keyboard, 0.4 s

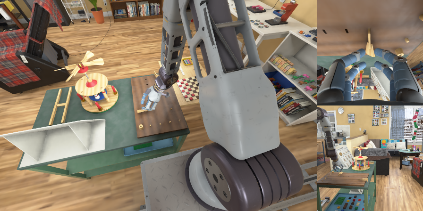R -77 620 427, -49 87 -10, 20 1 -98, 20, tips 18 -18 146, 18 18 147, -18 18 146, -18 -18 146. Base. Camera 703, 0 82 57, 100 0 0

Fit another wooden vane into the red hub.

> d2 f28 w1 x4 thumb 0 3 0 index 0 -3 0 middle 0 -3 0 ring 0 3 0
